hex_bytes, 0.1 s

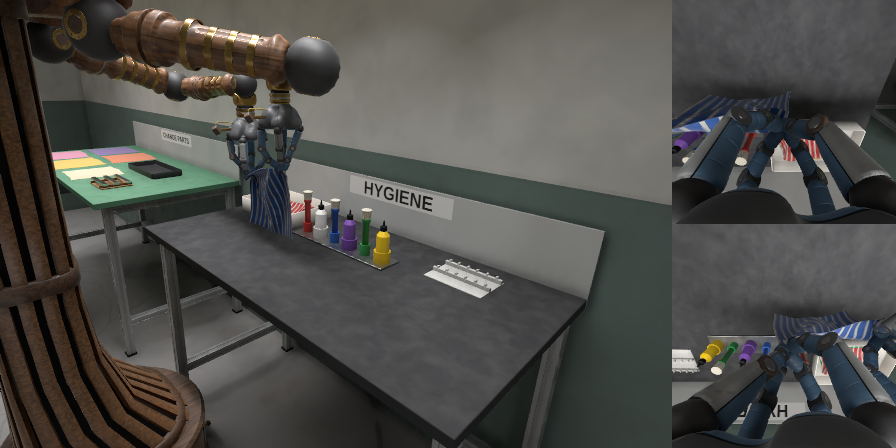R -161 246 1239, 0 100 0, 2 0 100, 0, tips 0 0 179, 16 4 174, 3 10 169, -8 9 183. L -291 298 1374, 0 100 0, -100 0 2, 0, tips 0 4 175, 12 -1 170, 0 -14 171, -14 -4 176. Base. Camera 529, 1 33 94, 100 -2 0

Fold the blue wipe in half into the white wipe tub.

84E885805800800800FFF80080080080080080080080080080080080077D84E7FE800800800FFF800800800800800800800800800800800800800800800
